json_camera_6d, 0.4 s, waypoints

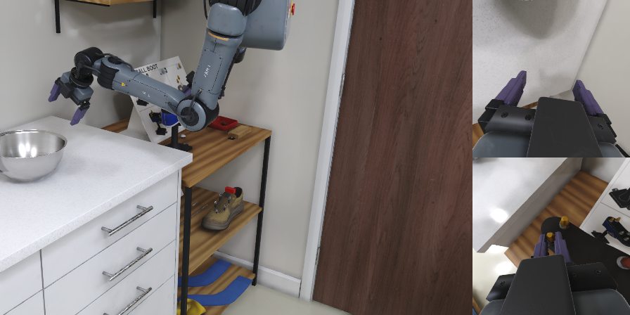R -208 -203 2027, -72 70 0, -35 -37 86, 17. L -535 -150 1736, -53 62 57, -69 -71 13, 94. Base. Camera 787, 7 -93 -37
{"right": {"position": [-0.208, -0.203, 2.027], "rotation": [-0.599, -0.618, -0.509, -0.355, -0.365, 0.861], "gripper": 0.017}, "left": {"position": [-0.535, -0.150, 1.736], "rotation": [-0.489, 0.323, -0.810, -0.690, -0.711, 0.133], "gripper": 0.094}, "base": [0.000, 0.000, 0.000]}

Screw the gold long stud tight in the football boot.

{"right": {"position": [-0.207, -0.204, 2.027], "rotation": [-0.596, -0.618, -0.512, -0.353, -0.371, 0.859], "gripper": 0.027}, "left": {"position": [-0.535, -0.150, 1.737], "rotation": [-0.489, 0.323, -0.810, -0.690, -0.711, 0.133], "gripper": 0.094}, "base": [0.000, 0.000, 0.000]}
